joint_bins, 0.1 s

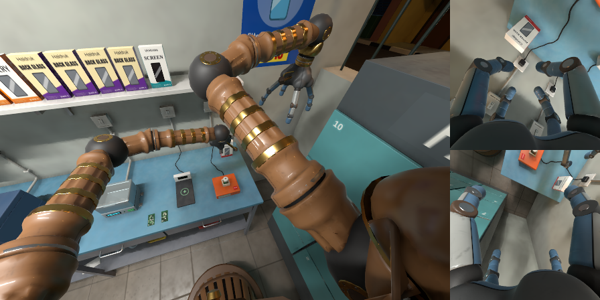R joints -26 106 80 99 79 98 127, 659 -468 615, 9 4 -99, 93 -37 7, 195, tips 0 -110 179, 109 0 179, 0 109 179, -109 0 179. L joints 6 81 -102 86 -141 68 -92, 815 -180 326, 65 -13 -75, -74 7 -66, 70, tips 0 44 179, 45 0 179, 0 -45 178, -45 0 179. Torso joints 595. Camera 118 -23 980, 66 -19 -72, -27 -96 0

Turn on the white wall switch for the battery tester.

128 128 128 128 128 128 128 255 128 128 128 128 128 128 128 128 128 128 128 128 126 132 126 123 123 124 123 91 128 128 128 128 128 128 128 128 128 128 128 128 128
